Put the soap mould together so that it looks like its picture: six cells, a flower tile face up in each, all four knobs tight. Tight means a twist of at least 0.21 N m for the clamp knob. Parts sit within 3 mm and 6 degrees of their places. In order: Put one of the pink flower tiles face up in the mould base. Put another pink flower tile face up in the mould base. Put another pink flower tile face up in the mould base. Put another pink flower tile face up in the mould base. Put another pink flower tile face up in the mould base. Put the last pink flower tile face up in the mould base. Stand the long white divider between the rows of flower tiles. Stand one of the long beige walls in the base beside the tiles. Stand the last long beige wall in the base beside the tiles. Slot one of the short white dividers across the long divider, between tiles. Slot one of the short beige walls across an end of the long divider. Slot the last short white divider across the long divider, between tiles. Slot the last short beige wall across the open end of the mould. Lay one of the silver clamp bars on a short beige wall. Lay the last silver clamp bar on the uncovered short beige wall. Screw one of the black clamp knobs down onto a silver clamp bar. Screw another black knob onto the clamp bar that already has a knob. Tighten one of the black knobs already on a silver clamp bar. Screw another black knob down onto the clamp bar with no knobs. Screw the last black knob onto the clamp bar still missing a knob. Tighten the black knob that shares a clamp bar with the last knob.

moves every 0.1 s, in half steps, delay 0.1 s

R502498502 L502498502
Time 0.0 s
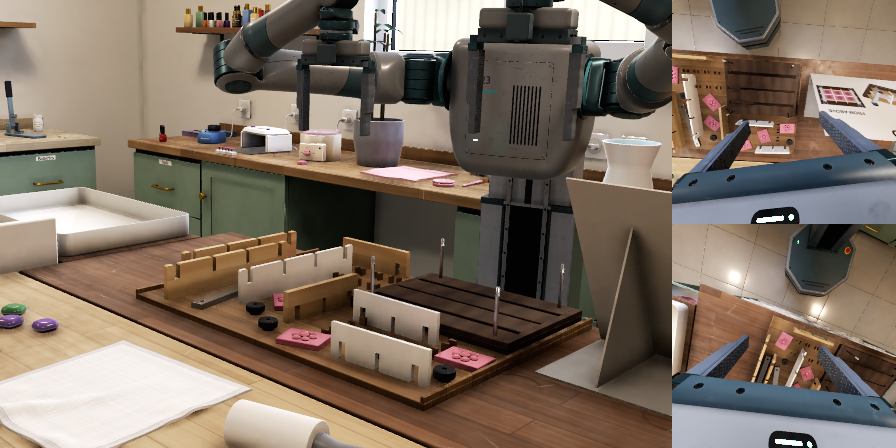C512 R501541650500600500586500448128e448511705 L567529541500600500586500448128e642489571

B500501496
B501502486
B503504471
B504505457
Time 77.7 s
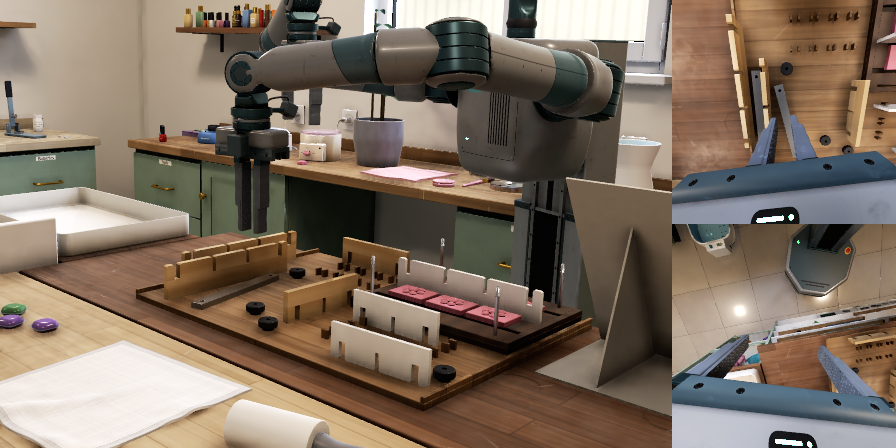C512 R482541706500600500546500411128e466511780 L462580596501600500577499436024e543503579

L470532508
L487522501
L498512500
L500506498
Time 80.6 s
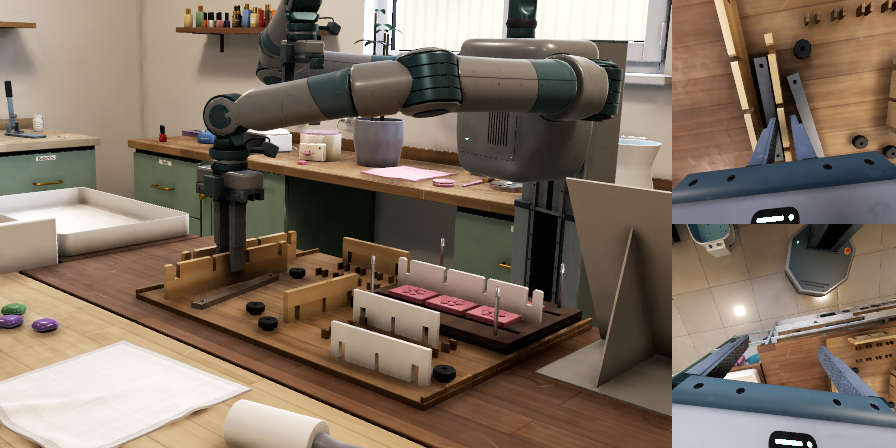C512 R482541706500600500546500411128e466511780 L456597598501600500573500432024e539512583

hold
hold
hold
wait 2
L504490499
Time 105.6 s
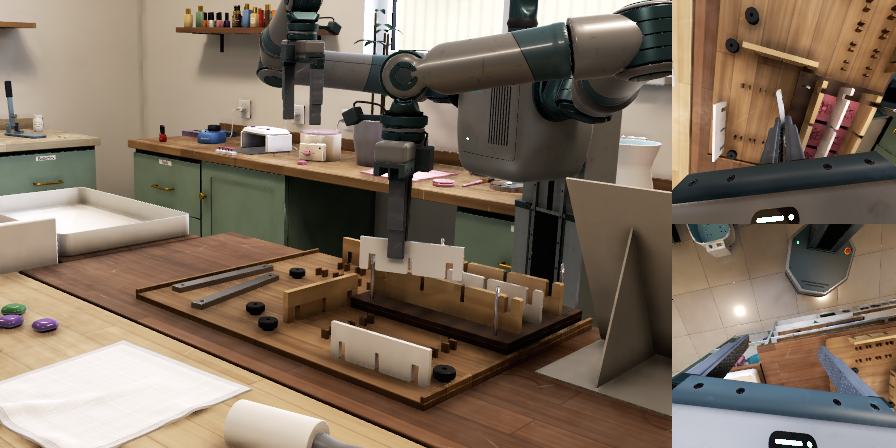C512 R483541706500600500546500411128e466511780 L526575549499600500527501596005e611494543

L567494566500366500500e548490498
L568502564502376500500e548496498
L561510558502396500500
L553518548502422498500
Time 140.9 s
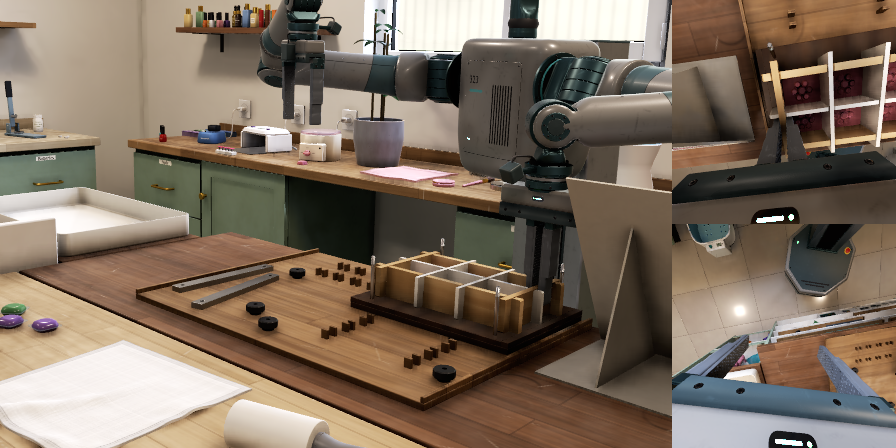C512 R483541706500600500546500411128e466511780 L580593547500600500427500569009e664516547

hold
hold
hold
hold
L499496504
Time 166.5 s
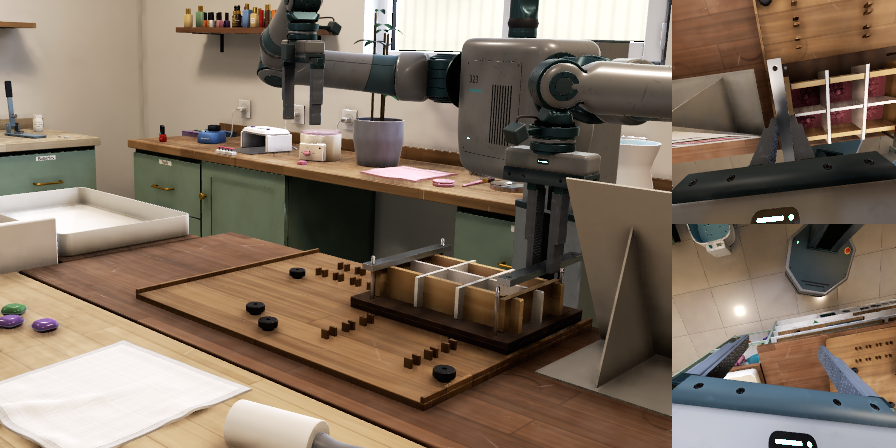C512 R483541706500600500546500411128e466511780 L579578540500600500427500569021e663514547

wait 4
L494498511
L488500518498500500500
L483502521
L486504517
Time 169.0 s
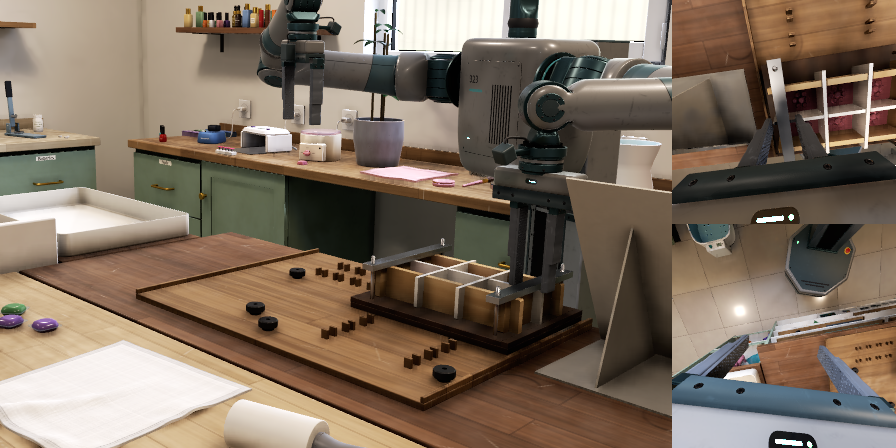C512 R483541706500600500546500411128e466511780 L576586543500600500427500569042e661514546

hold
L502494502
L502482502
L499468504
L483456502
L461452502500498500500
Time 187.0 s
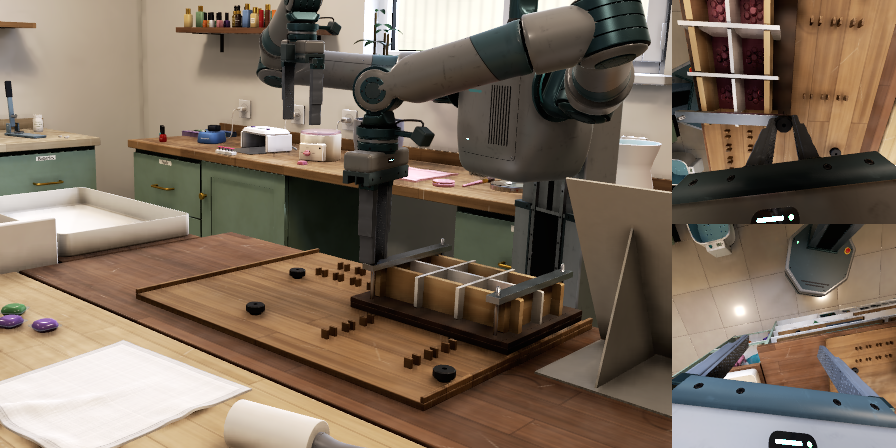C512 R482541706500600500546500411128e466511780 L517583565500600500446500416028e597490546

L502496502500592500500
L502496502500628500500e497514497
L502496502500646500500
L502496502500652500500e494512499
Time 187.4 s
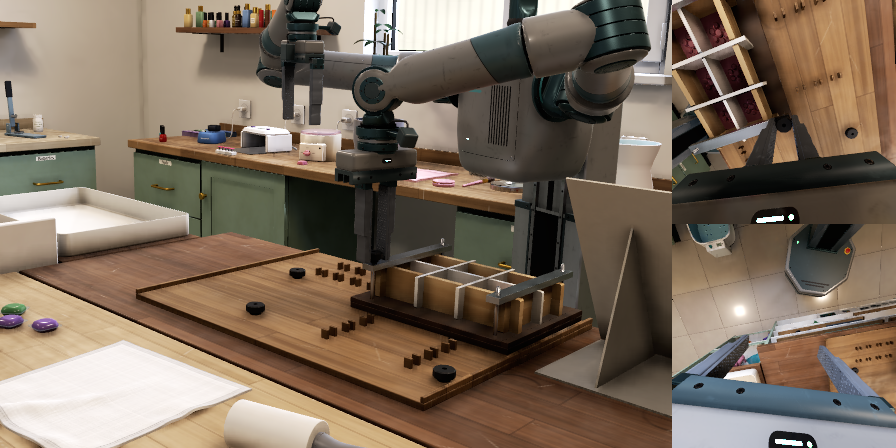C512 R482541706500600500546500411128e466511780 L517583565500600501414500449028e598492546

L502496502500654500500
L502496502500654500500
L502496502500652502500e498512498
L502496502500652502500
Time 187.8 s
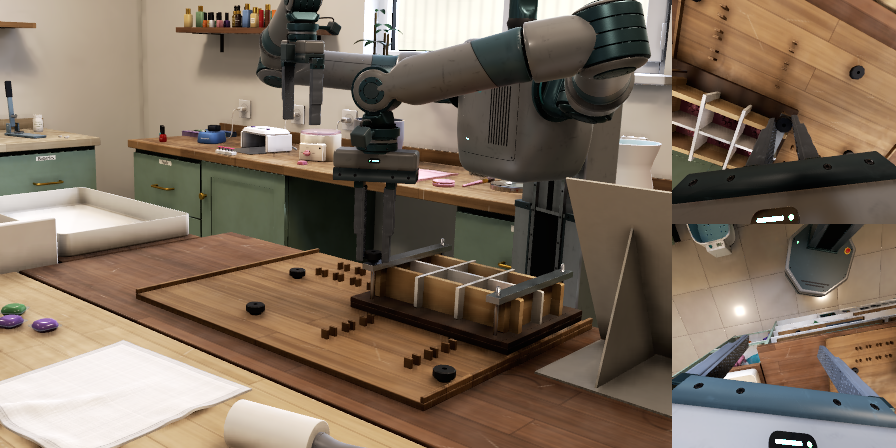C512 R482541706500600500546500411128e466511780 L517583565500600500408500540028e598494545

L502496502500654502500
L502496502500654500500e498514498
L502496502500654500500
L502496502500654500500e496510499
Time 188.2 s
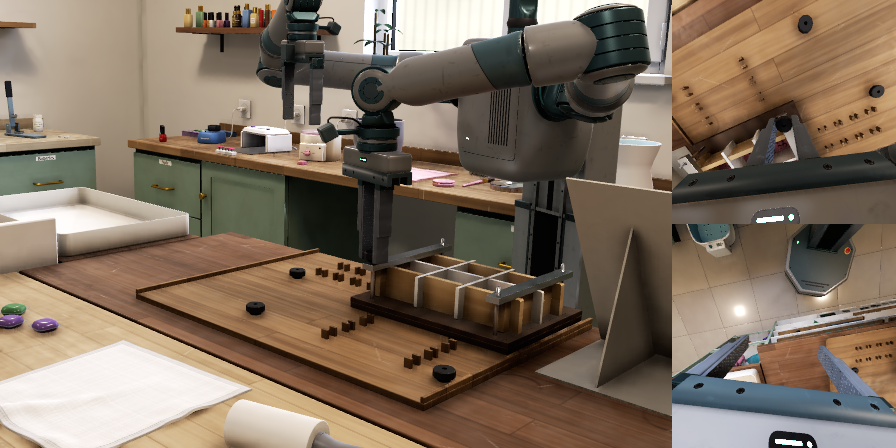C512 R482541706500600500546500411128e466511780 L517583565500600500468500595028e598496545

L502496502502654500500
L502496502502654500500
L502496502502654500500e496510499
L502496502502652500500
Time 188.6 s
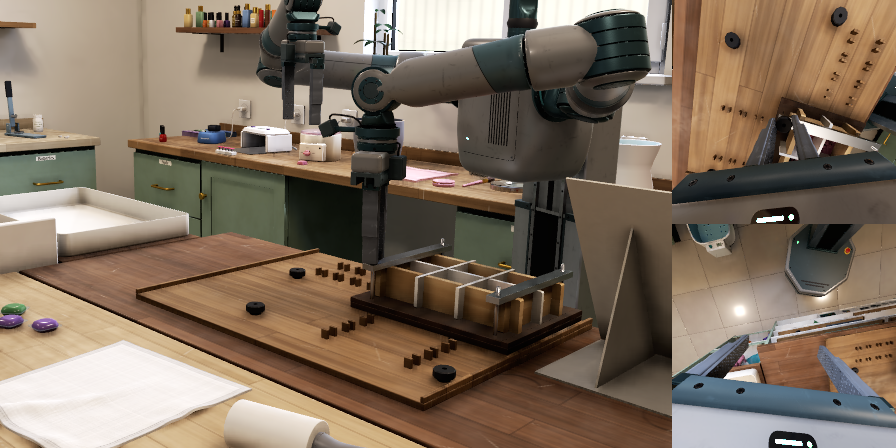C512 R482541706500600500546500411128e466511780 L517583565500600500540500592028e598498544

L502496502502652500500
L502496502502652500500e496510499
L502496502500654500500
L502496502500654500500
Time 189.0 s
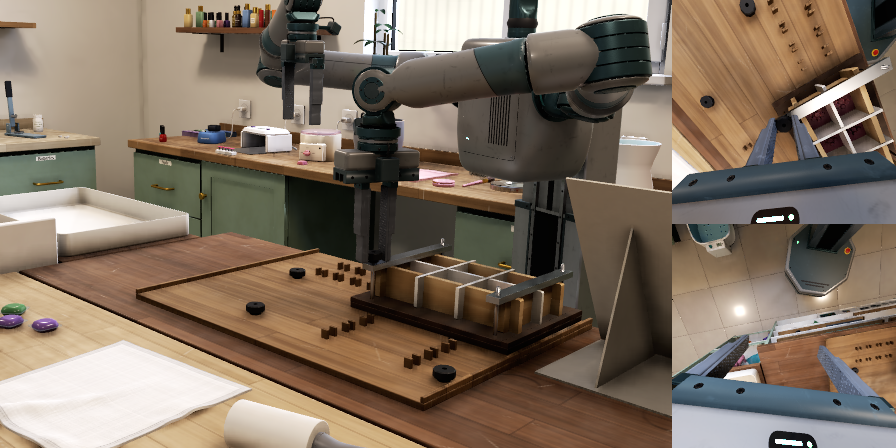C512 R482541706500600500546500411128e466511780 L517583565500600500597500522028e599499544

L502496502500654500500e494508501
L502496502500654500500
L502496502500654500500
L502496502500654500500e494506501
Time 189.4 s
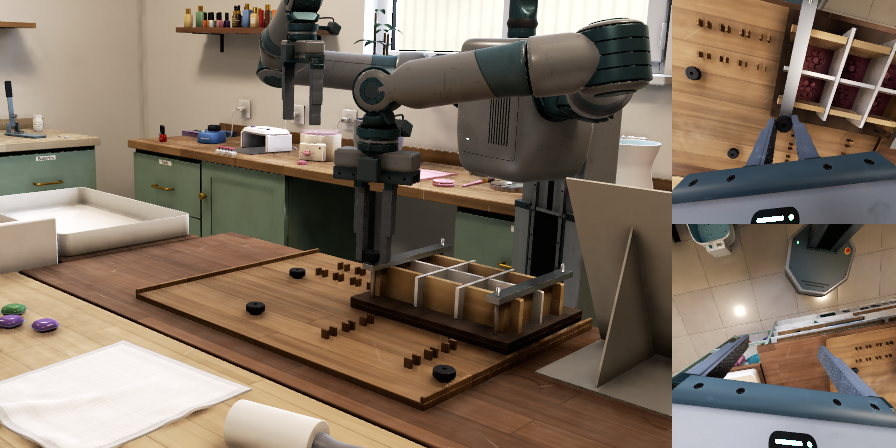C512 R482541706500600500546500411128e466511780 L517583565500600500582500442028e599501544

L502496502500654500500
L502496502500654500500
L502496502500646500500
L502496502500608500500
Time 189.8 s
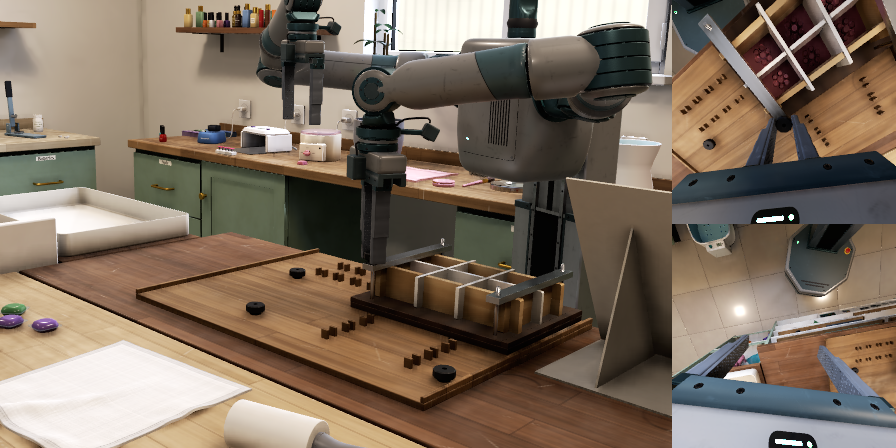C512 R482541706500600500546500411128e466511780 L517583565500600500512500401028e599502543

hold
hold
hold
hold
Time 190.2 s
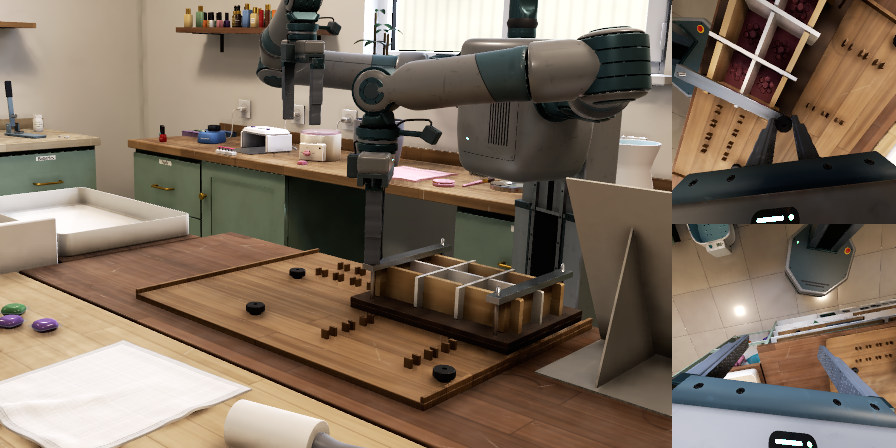C512 R482541706500600500546500411128e466511780 L517583565500600500485500401028e599503543

hold
L502496502500500500514
L502496502500500500507
hold
hold
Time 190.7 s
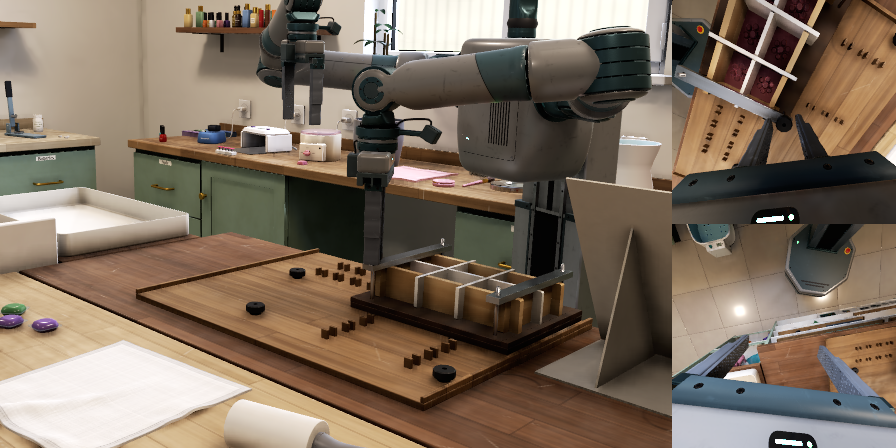C512 R482541706500600500546500411128e466511780 L517582565500600500485500401042e599503543

L502500500
hold
hold
hold
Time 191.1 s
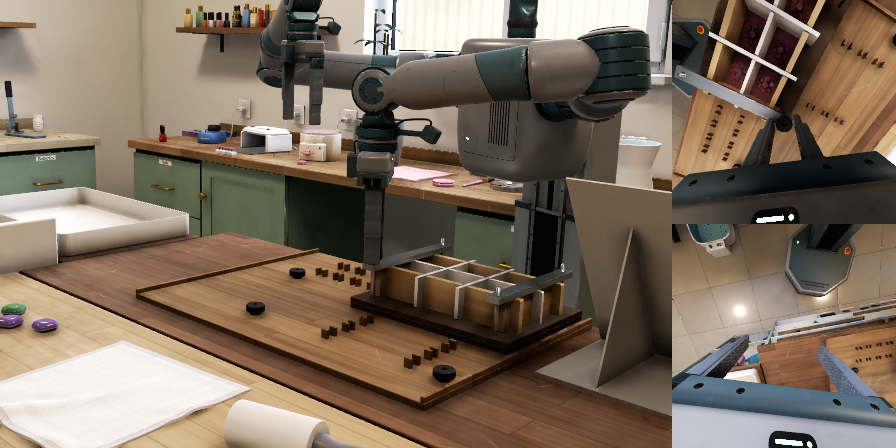C512 R482541706500600500546500411128e466511780 L517583565500600500485500401035e599503543

L502498500500476500500e493492503
L502498500500430500500
L502496502500388500500
L502498502500362500500
L502498502500352500500e493494503
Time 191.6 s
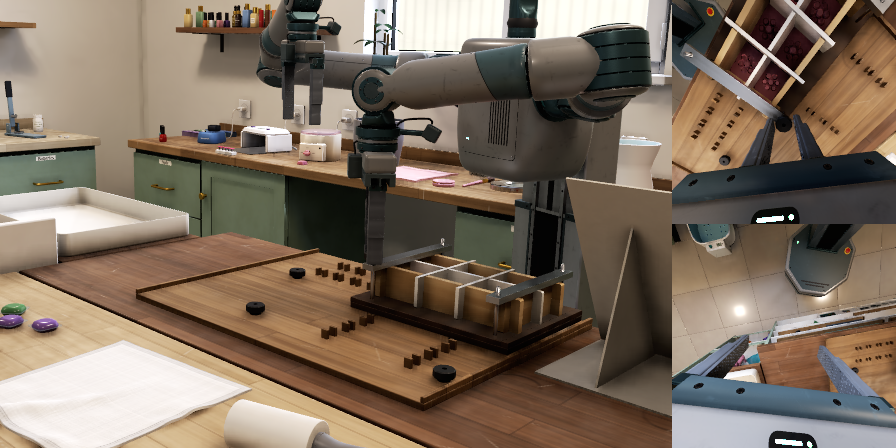C512 R482541706500600500546500411128e466511780 L517583565500600501522500403035e599502543

L502498500500348500500
L502498500500346500500e491488504
L502496502500346500500
L502498502500346500500
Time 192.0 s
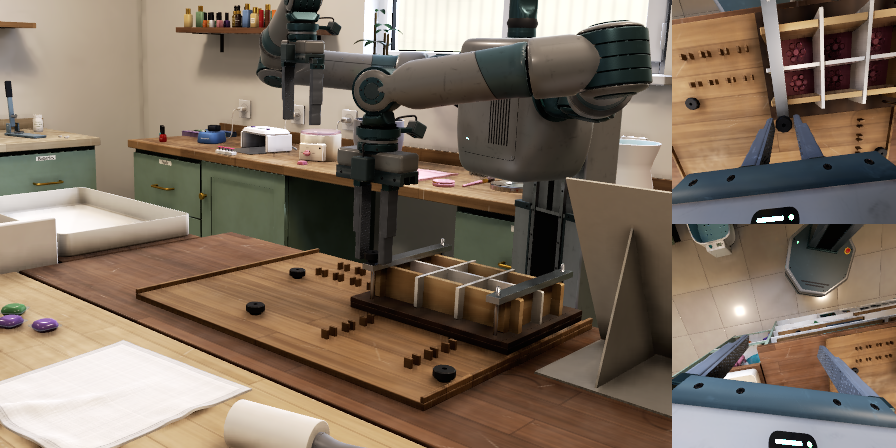C512 R482541706500600500546500411128e466511780 L517583565500600500581500442035e599501544

L502498502500346500500e493494503
L502498502500346500500
L502498500500346500500e491490504
L502498500500348500500
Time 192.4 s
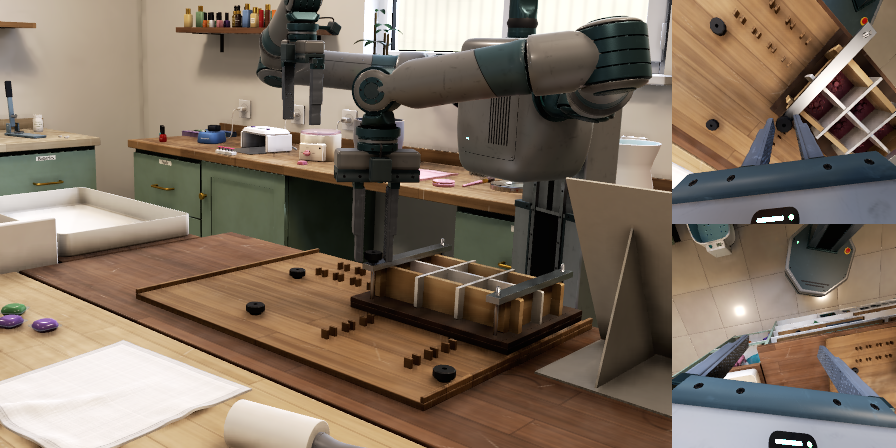C512 R482541706500600500546500411128e466511780 L517583565500600500598500522035e599500544

L502498500500348500500e491490504
L502496502500348500500
L502498502500346500500e491490504
L502498500500346500500
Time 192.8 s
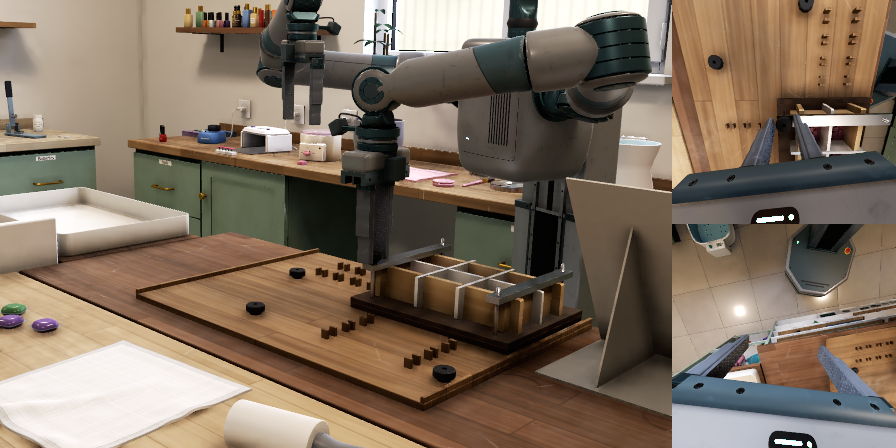C512 R482541706500600500546500411128e466511780 L517583565500600500550500587035e598498544

L502498500500346500500e493486505
L502496500500346500500
L502498502500346500500
L502498502500346500500
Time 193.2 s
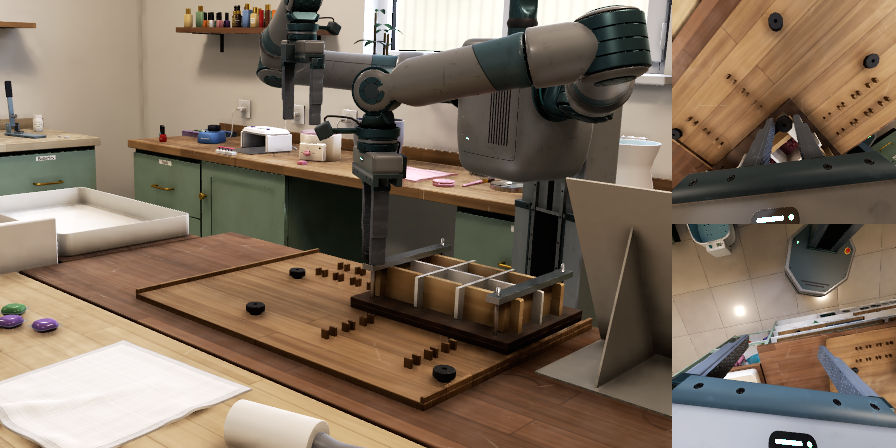C512 R482541706500600500546500411128e466511780 L517583565500600501458500591035e598496545

L502498502498346500500e493486505
L502498500498348500500
L502498502498348500500
L502498502500348500500e490486506
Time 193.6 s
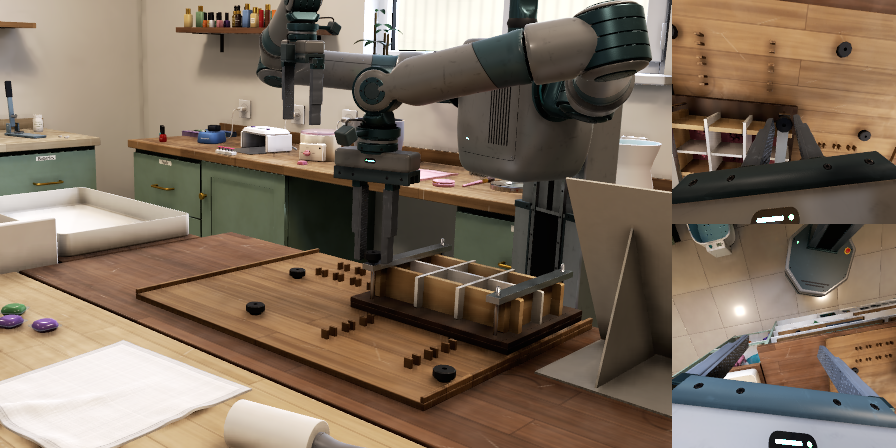C512 R482541706500600500546500411128e466511780 L517583565500600500405500530035e598494545

L502498502500346500500
L502496500500346500500
L504498501500346500500e490484506
L502498500500372500500
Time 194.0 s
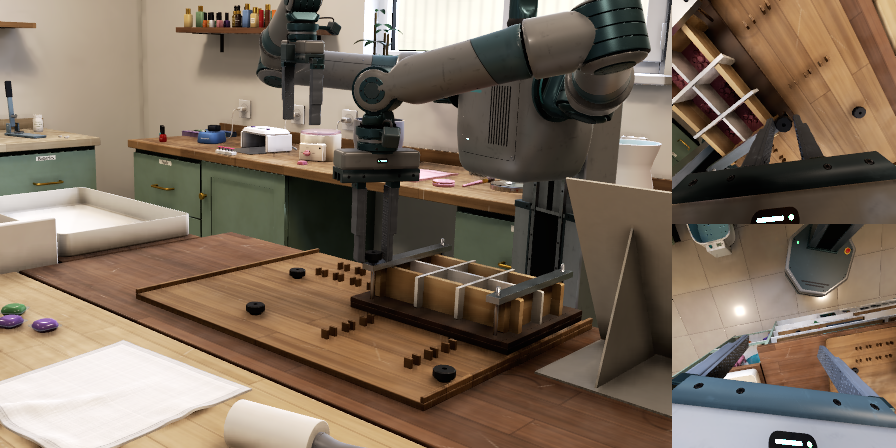C512 R482541706500600500546500411128e466511780 L517583565500600500409500458035e597492546

L502498502500416500500
hold
hold
hold
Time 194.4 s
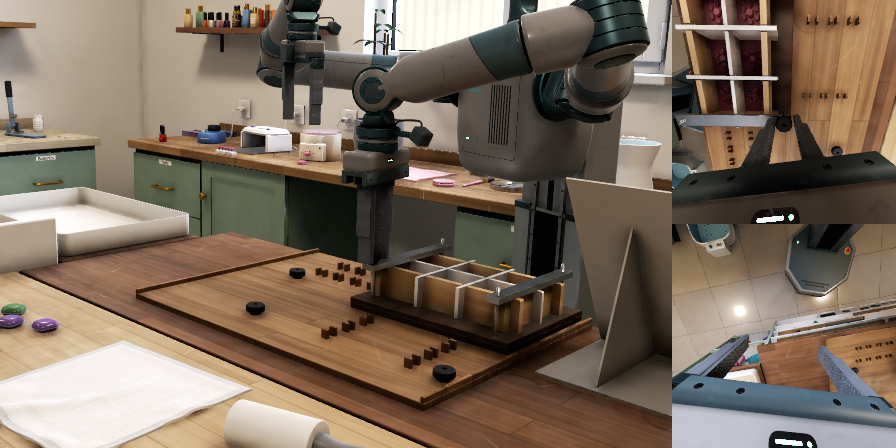C512 R482541706500600500546500411128e466511780 L517583565500600500446500416035e597490546

hold
L502498500500500500465
hold
hold
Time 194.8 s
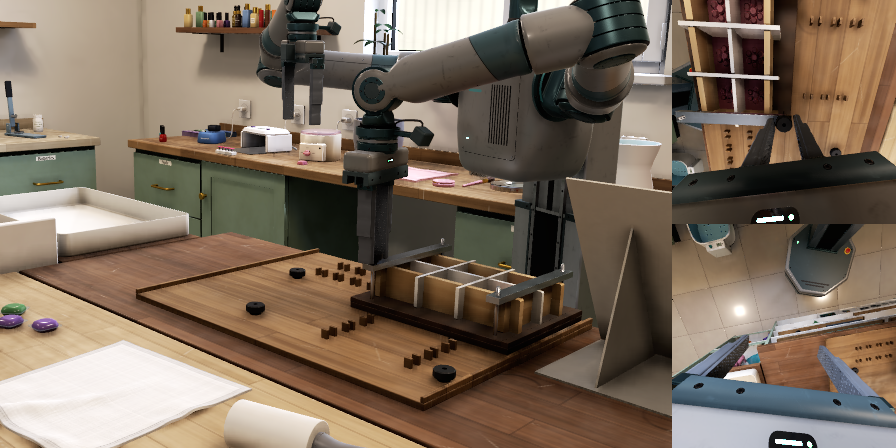C512 R482541706500600500546500411128e466511780 L517583565500600500447500415029e597490546

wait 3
L502496502500508500500
L502496502500546500500
L502498502500592500500
L502498502500628500500e498514498
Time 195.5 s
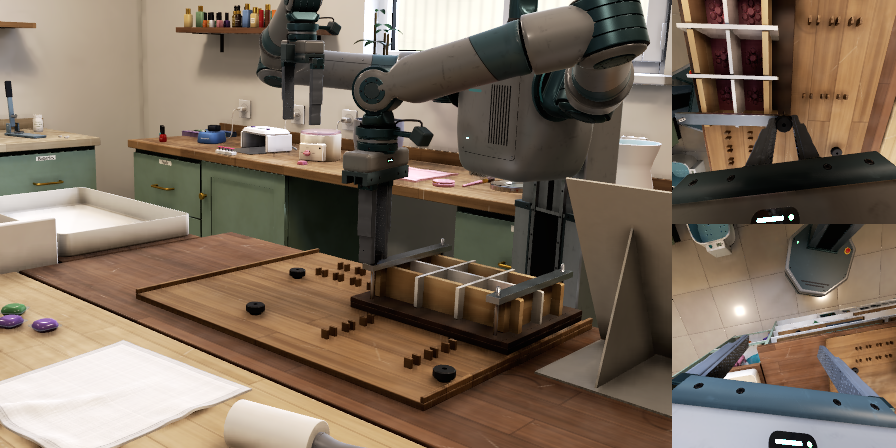C512 R482541706500600500546500411128e466511780 L517583565500600500437500422029e597491546

L502498502500646500500
L502498502500650500500
L502498500500654500500e501514496
L502498500500654500500
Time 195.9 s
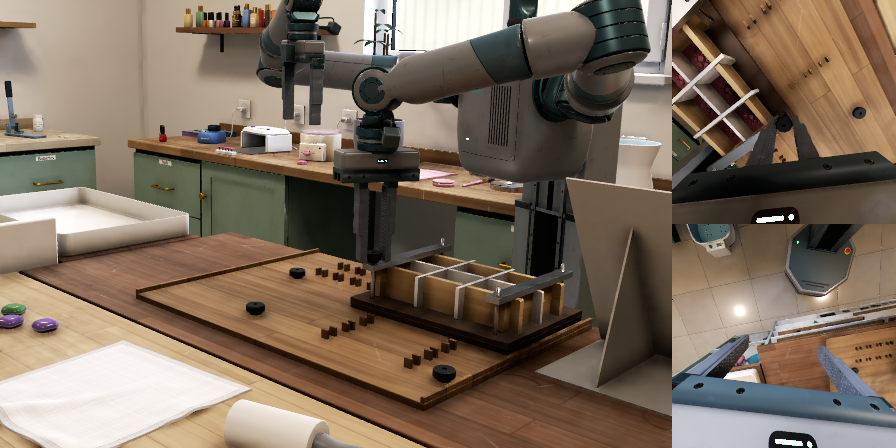C512 R482541706500600500546500411128e466511780 L517583565500600500402500478029e598493546

L502498500500654500500
L502498502500654500500e498512498
L502498502500654500500
L502498502500654500500
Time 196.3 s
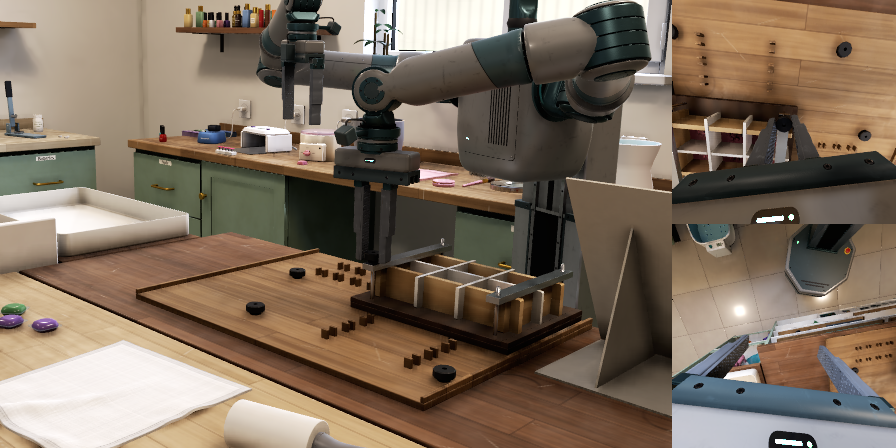C512 R482541706500600500546500411128e466511780 L517583565500600500425500566029e598495545

L502498502500654500500
L502498502500652500500e496512499
L502498502500654500500
L502498502500654500500
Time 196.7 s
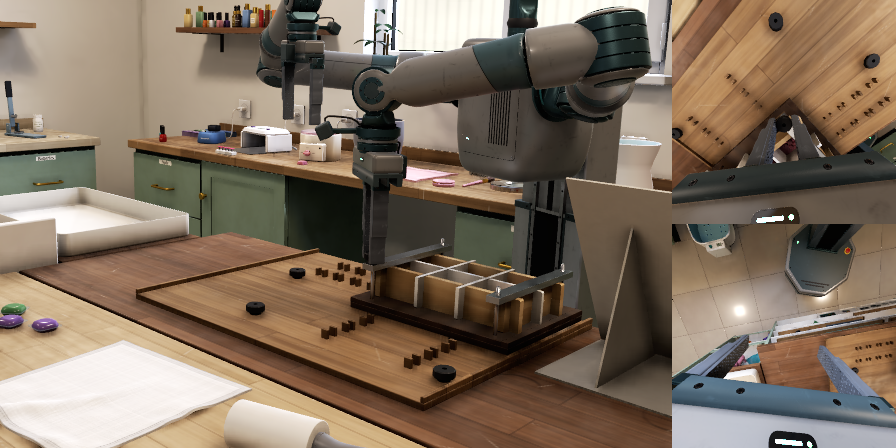C512 R482541706500600500546500411128e466511780 L517583565500600500499500600029e598497544

L502498502500654500500e496510499
L502498502500654500500
L502498502500652500500
L502498502500654500500e496510499
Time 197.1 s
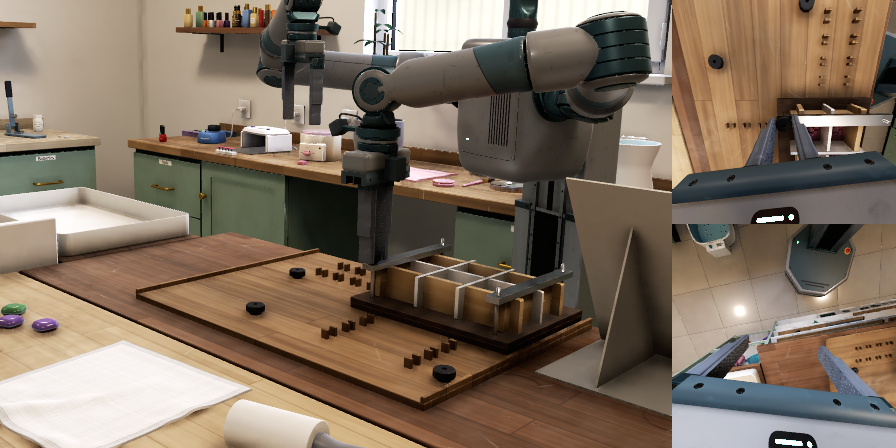C512 R482541706500600500546500411128e466511780 L517583565500600500574500568029e599499544

L502498502500654500500
L502498502500654500500
L502498502500654500500e494506501
L502498502500654500500
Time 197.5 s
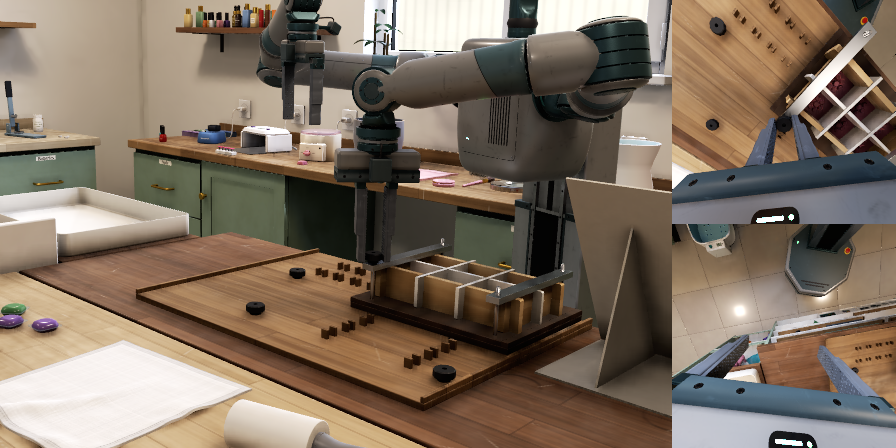C512 R482541706500600500546500411128e466511780 L517583565500600500600500490029e599501544

L502498502500654500500
L502498502500654500500
L502498502500652500500e494506501
L502498502500652500500
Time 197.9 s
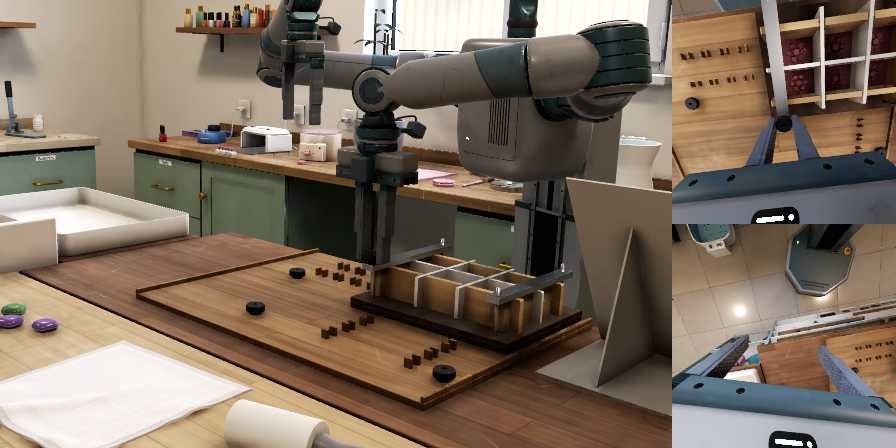C512 R482541706500600500546500411128e466511780 L517583565500600500559500419029e599502544

L502498502500646500500
L502498502500608500500
L502498502500562500500
hold
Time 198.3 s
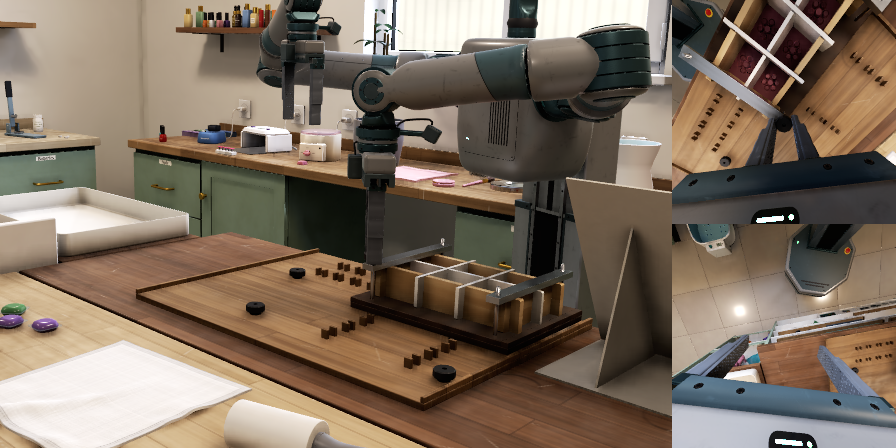C512 R482541706500600500546500411128e466511780 L517583565500600500491500400029e599503543

hold
hold
hold
L502498502500500500515
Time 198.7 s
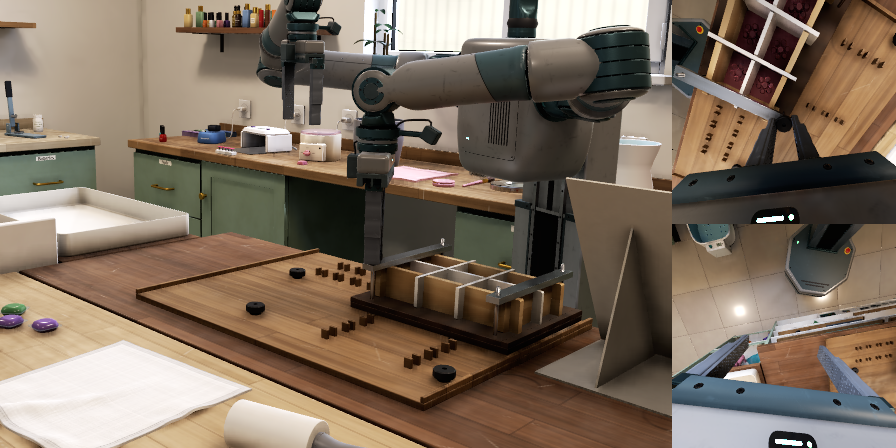C512 R482541706500600500546500411128e466511780 L517583565500600500485500401029e599503543

L502498502500500500507
hold
hold
L502498500
hold
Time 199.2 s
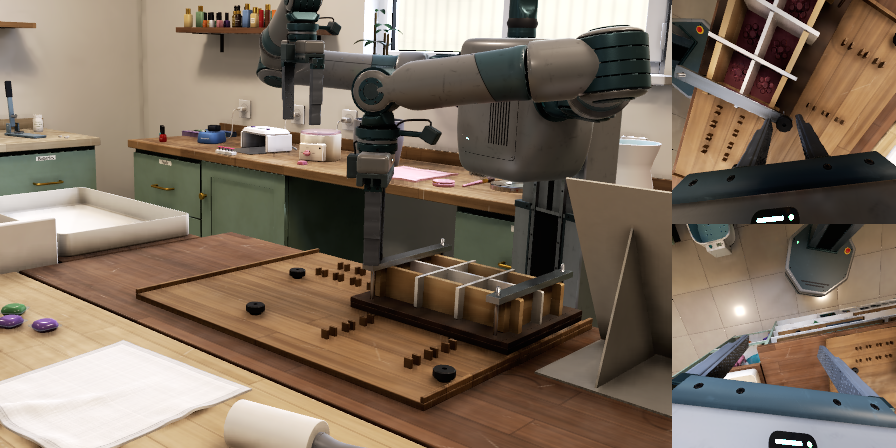C512 R482541706500600500546500411128e466511780 L517583565500600500485500401044e599503543

hold
hold
L502498500500476500500
L502498502500430500500e493494503
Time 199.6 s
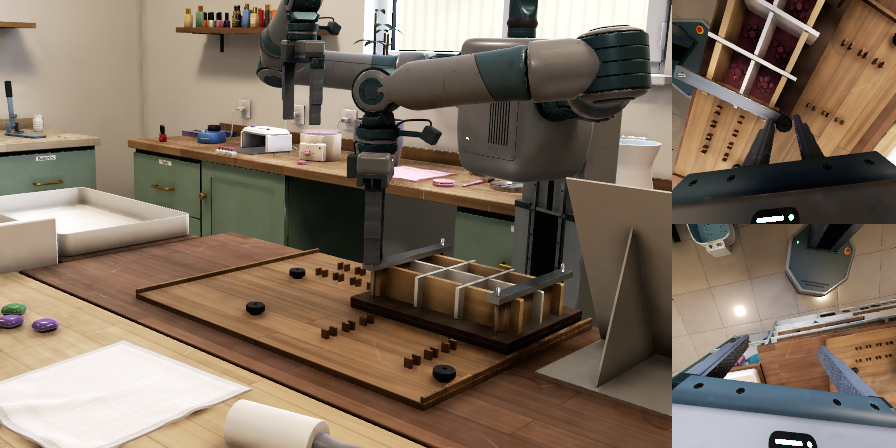C512 R482541706500600500546500411128e466511780 L517583565500600500487500401036e599503543

L502498502500388500500
L502498502500362500500
L502498500500352500500e493492503
L502498500500348500500
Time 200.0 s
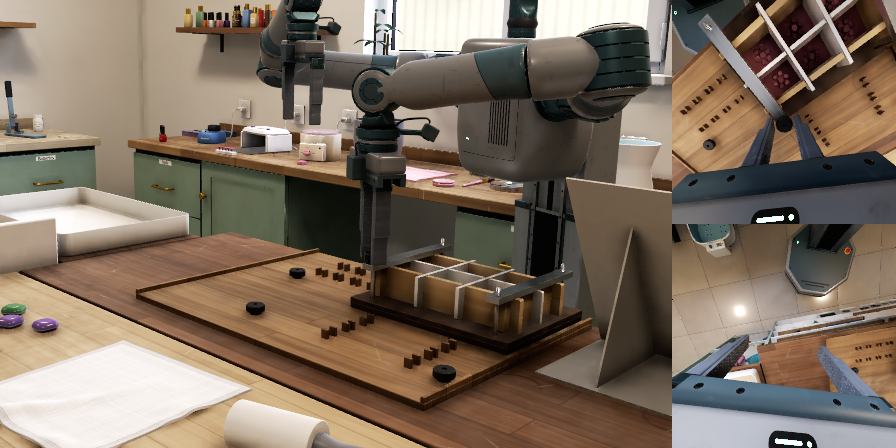C512 R482541706500600500546500411128e466511780 L517583565500600500550500414036e599502544

L502496500500346500500
L502496502500346500500e493494503
L502498502500346500500
L502498502500346500500e491490504
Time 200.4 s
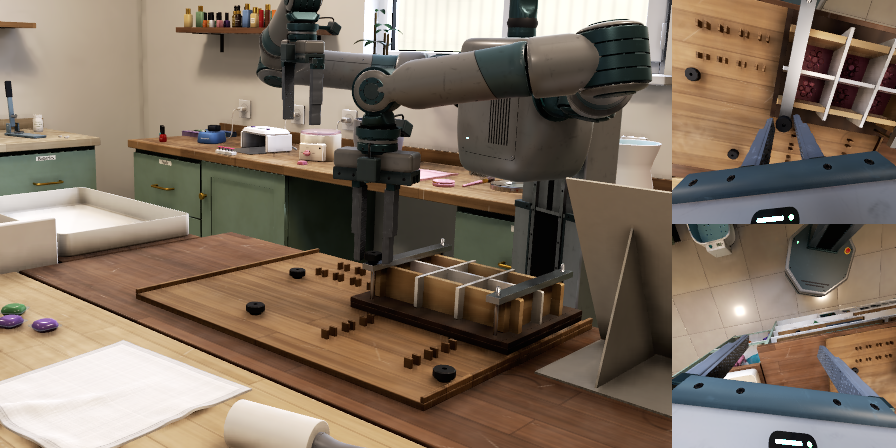C512 R482541706500600500546500411128e466511780 L517583565500600500598500480036e599500544

L502498502500346500500
L502498500500346500500
L502498500500348500500e491490504
L502498500500348500500
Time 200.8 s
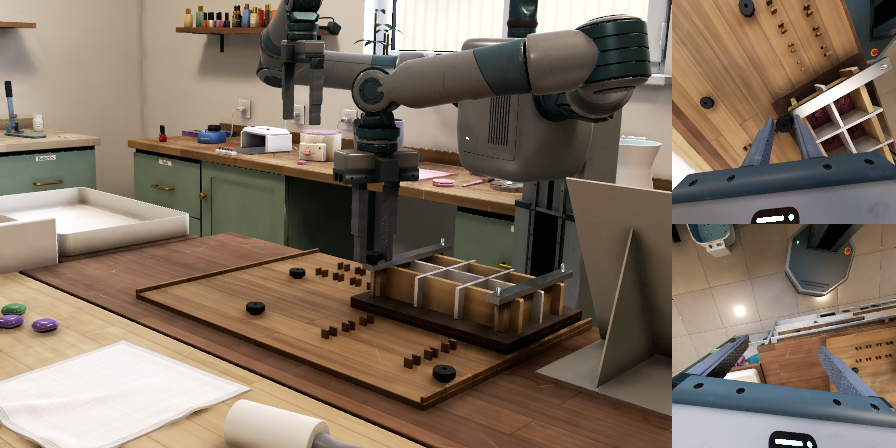C512 R482541706500600500546500411128e466511780 L517583565500600500580500559036e599499544

L502498502500348500500
L502498502500346500500e495490503
L502498502500346500500
L502498500498346500500
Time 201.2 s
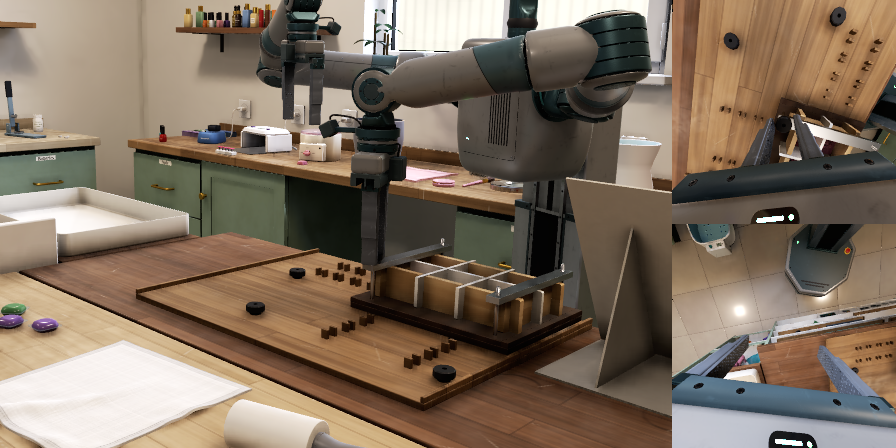C512 R482541706500600500546500411128e466511780 L517583565500600501510499600036e598497544

L502496500498346500500e493486505
L502498500500346500500
L502498502500346500500
L502498502500346500500e493488505
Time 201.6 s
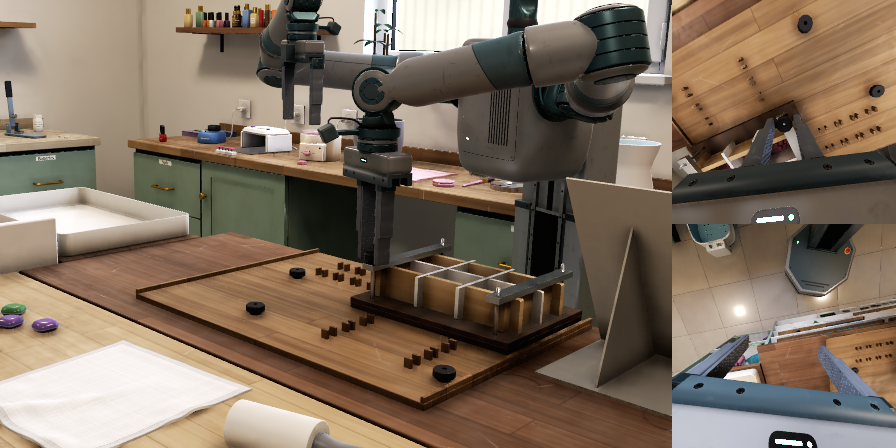C512 R482541706500600500546500411128e466511780 L517583565500600500441500580036e598496545

L502498502500348500500
L502498500500348500500
L502498502500348500500e489488506
L502498500500346500500
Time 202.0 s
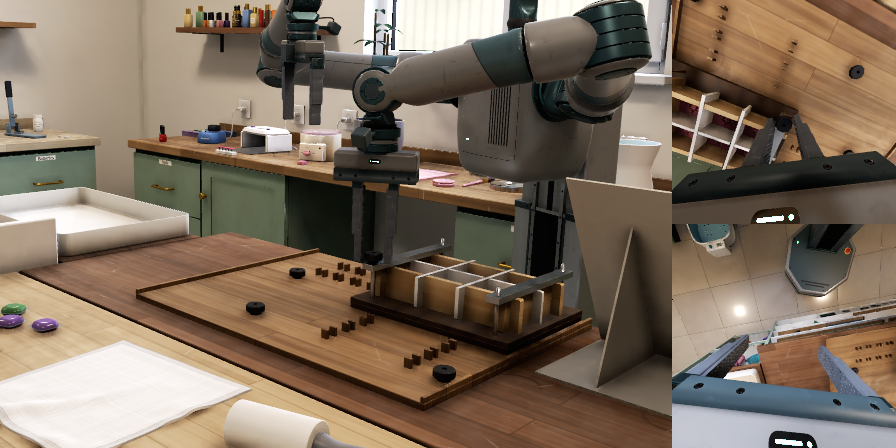C512 R482541706500600500546500411128e466511780 L518583565500600501400500500036e598494545

L502496502500346500500
L502498502500346498500e488482508
L502498502500372498500
L502498500500416500500
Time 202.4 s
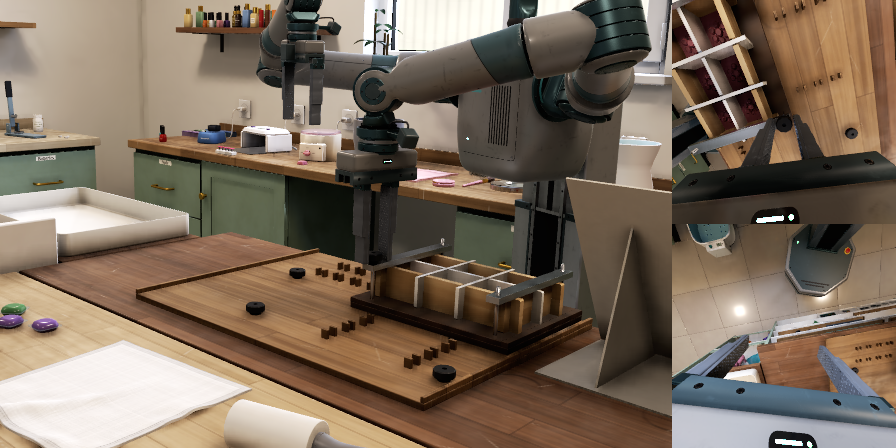C512 R482541706500600500546500411128e466511780 L517583565500600501432500426036e597491546

hold
hold
hold
hold
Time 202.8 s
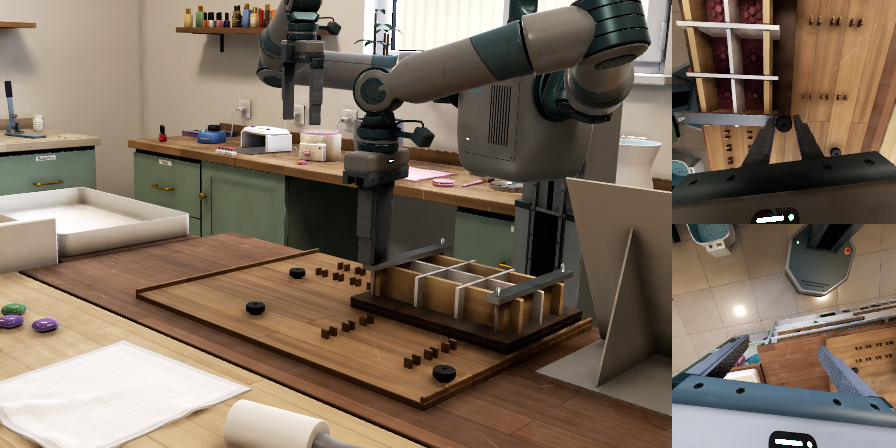C512 R482541706500600500546500411128e466511780 L517583565500600500446500416036e597490546

L502498502500500500464
hold
hold
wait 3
L502498502500508500500
